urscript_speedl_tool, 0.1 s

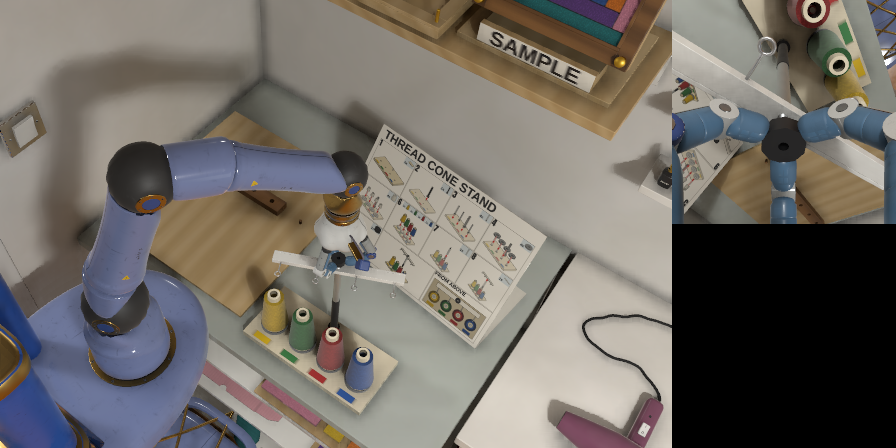R 52 1166 771, 0 100 -1, -99 0 11, 22, tips 0 -19 131, 17 9 131, -16 9 131. Base. Camera 1439, 3 80 59, 100 -4 0

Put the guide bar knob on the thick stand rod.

speedl(in_tool([0.000, 0.003, 0.021, 0.00, 0.00, 0.00]), a=5)
rq_move(242)
set_thumb([0.000, 0.000, 0.000])
set_index([0.000, 0.000, 0.000])
set_middle([0.000, 0.000, 0.000])
set_base([0.000, 0.000, 0.00])
